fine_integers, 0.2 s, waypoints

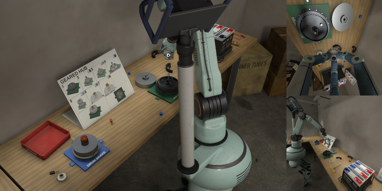R 463 -275 238, 34 -24 -91, 79 -44 42, 15, tips 0 -16 145, 13 7 145, -13 8 145. Base. Camera -510 840 1133, 57 -53 -63, -69 -73 -1
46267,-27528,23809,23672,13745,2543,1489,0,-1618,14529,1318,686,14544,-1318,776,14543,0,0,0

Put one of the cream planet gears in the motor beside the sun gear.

44786,-28538,22340,25104,14187,1452,93,0,-465,13925,-7,-95,13814,127,-267,13647,-12,16,1
